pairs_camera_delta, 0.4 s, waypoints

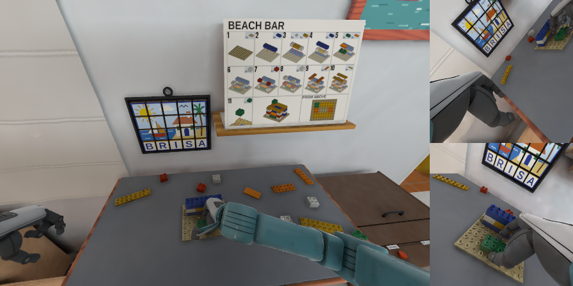R -24 266 518, -26 81 52, -11 -56 82, 18, tips 18 23 124, 21 67 126, 7 45 63. L -388 231 363, 0 83 56, -15 55 -82, 26, tips 15 -18 124, 15 -75 125, 6 -44 74. Base. Head -16 34. Camera 547, 0 -83 -56

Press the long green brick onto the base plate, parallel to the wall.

R: position x=+0 y=-17 z=-11 rotation rx=+0.1 ry=+0.3 rz=+0.3 grip=+4 thumb thumb_x=+0 thumb_y=-2 thumb_z=+0 index index_x=+1 index_y=+2 index_z=+0 middle middle_x=+0 middle_y=-1 middle_z=+0 | L: position x=+0 y=+0 z=+0 grip=+1 thumb thumb_x=+0 thumb_y=+0 thumb_z=+0 index index_x=+0 index_y=+0 index_z=+0 middle middle_x=+0 middle_y=+0 middle_z=+0 | base forward=+0 left=-1 turn_left=+0.0 | head pan=+0.1 tilt=+0.0
